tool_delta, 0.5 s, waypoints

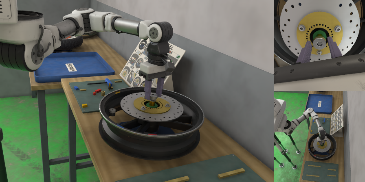R 91 380 854, 1 100 0, -79 1 -61, 43. Base. Camera 541, 3 40 92, 100 -8 0

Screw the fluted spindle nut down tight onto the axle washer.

R500500500500499378500
